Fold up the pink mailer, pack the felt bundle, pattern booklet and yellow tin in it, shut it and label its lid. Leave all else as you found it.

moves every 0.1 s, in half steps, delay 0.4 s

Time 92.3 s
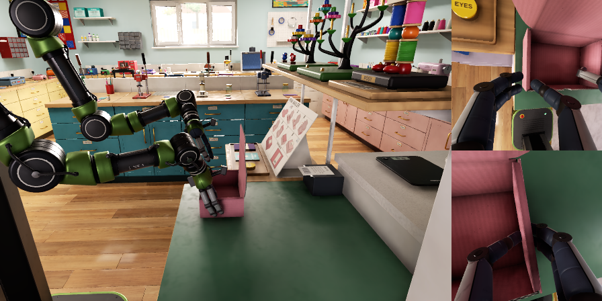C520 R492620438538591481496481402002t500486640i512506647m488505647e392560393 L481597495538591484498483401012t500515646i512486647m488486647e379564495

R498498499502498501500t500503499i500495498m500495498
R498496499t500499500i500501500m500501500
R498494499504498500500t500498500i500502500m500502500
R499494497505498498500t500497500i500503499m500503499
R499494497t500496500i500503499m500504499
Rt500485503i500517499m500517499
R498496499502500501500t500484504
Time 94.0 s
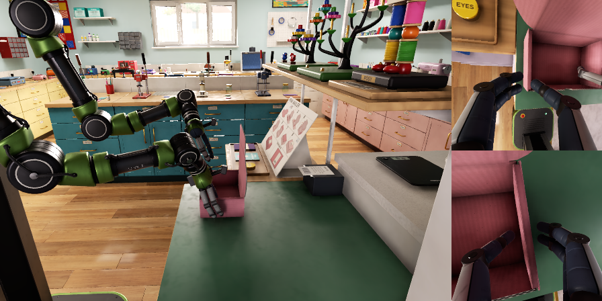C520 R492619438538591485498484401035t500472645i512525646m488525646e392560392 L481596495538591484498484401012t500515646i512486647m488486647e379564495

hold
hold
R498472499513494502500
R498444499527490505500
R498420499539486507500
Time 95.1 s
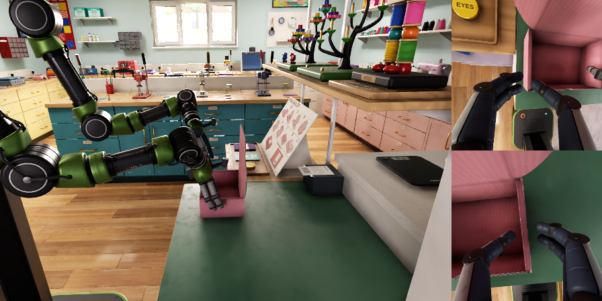C520 R491609438535594502504501400034t500473645i512525646m488525646e391561389 L481596495538591484498484401012t500515646i512486647m488486647e379564495

R499510493510518503500
hold
hold
R498500499500502500500
hold
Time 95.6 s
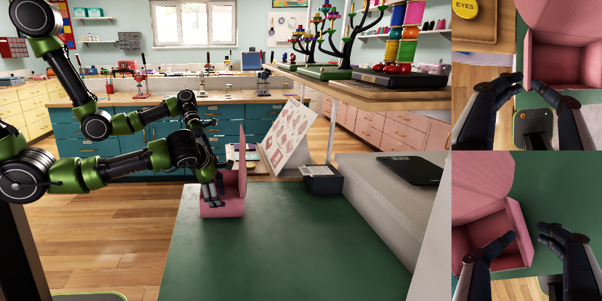C520 R494605432531594515480522404034t500473645i512525646m488525646e390562385 L481596495538591484498484401012t500515646i512486647m488486647e379564495

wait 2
R496504498
R496512498
R496518498
R498520499
R496522498
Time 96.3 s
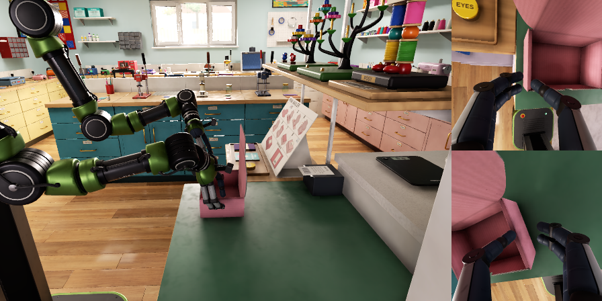C520 R494606432531594515476523406034t500473645i512525646m488525646e389563384 L481596495538591484498484401012t500515646i512486647m488486647e379564495

R496528498t500501501
R496532498
R497536496
R497534496t500503501
hold
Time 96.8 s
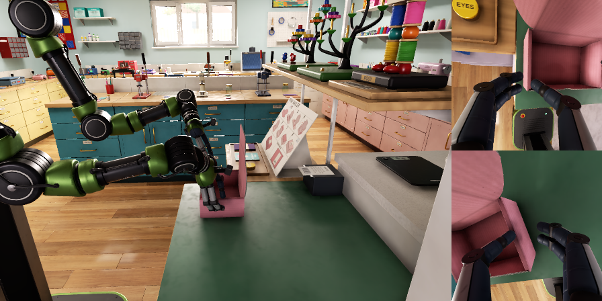C520 R494608432532593516477524406035t500473644i512525646m488525646e389563384 L481596495538591484498484401012t500515646i512486647m488486647e379564495

R496532495495502504500t500503502
Rt500504502
hold
hold
hold
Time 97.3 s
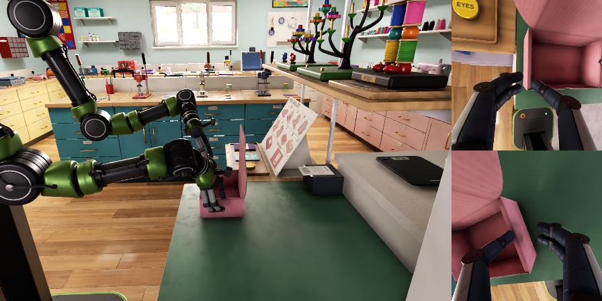C520 R494609433533593518477526406035t500472645i512525646m488525646e389563384 L480596495538591484498484401012t500515646i512486647m488486647e379564495

R497512496t500504501 L501486525510496498500t500504500i500496500m500496500
R496490498 L499474551517494497500t500512500i500488500m500488500
R496464498 L498462575527490496500t500520500i500480500m500480500
R493444492 L497458581527490496500t500526500i500474500m500474500
R471440460490496497500t500503500 L494466560521492497500t500528500i500471500m500472500
R445454423487494491500t500499499 Lt500528500i500471500m500471500
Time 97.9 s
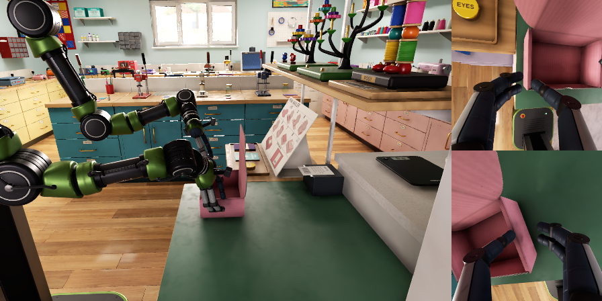C520 R494609432534592518477527407035t500473646i512525646m488525646e388563384 L481596495538591485498485401013t500516646i512486647m488485647e379564495

R423474391481492488500t500498499 L494488512505498498500t500520499i500479499
R417484377480492486500t500497499 Li500488499
R415486372478490486500 L498498499m500495499
R415488372478490486500 Lt500502500
R415488372478490486500
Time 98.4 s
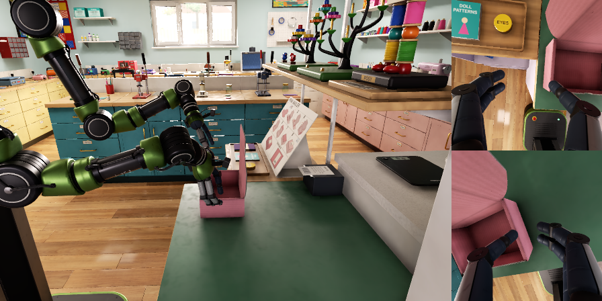C520 R491601428533593514478522405031t500477646i512525646m488525646e385564383 L481590509540591501503499400080t500550646i512452648m488452647e380564497

R414490373478490486500
R414488373479492485500
R412488372479492485500
R413488371478492486500
R415488372478490486500
